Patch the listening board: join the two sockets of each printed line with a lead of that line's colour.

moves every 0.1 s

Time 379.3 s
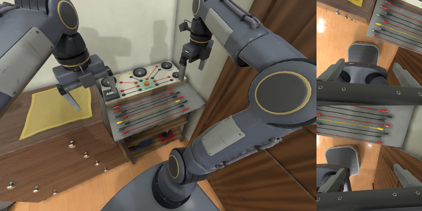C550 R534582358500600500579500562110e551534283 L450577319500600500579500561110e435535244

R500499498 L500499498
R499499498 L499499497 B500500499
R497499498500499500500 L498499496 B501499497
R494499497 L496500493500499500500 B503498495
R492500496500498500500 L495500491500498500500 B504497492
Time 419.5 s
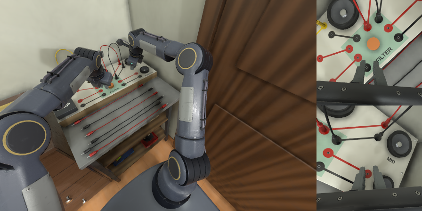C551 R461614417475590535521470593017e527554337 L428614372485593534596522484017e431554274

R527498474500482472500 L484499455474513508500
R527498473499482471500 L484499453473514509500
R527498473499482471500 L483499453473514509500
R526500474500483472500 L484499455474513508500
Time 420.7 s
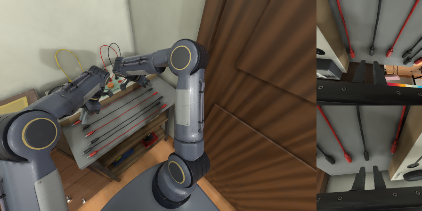C551 R487626393547578542435498576017e521548331 L412625328453578459566501425017e433557277

R501509497 L499511496
R500504499500500500500 L500505499500500500500
hold
hold
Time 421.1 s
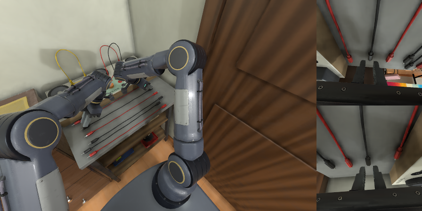C551 R488630393548577542434500575017e520549332 L412629327452577458566500425017e433558278

hold
R500505498 L500505498
R499510497 L501511497
R499511497 L501512498
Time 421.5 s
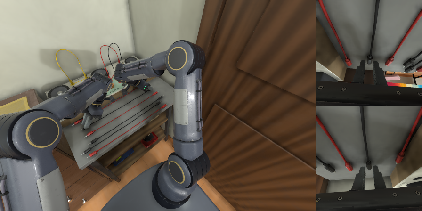C551 R488633392548577542434500575017e519550333 L412633327452577458566500425017e433558278

R499509498500501500500 L500509499
L500505499
hold
hold
R500499499500500500483 L500499499500500500483
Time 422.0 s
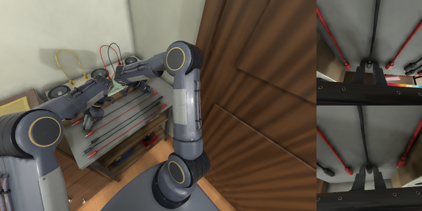C551 R488635392549577542435500576017e518551334 L412635327452577458566500425017e433559279

hold
R500500499 L499500499
hold
hold
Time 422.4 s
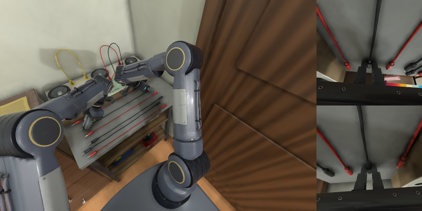C551 R488635392549577542435500576011e518551334 L412635327452577458566500425011e433559279

hold
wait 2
R499489497500501502500 L502489500502499500500
R497478496499503506500 L504477502506497498500
R495468495499507513500 L505467504512494495500
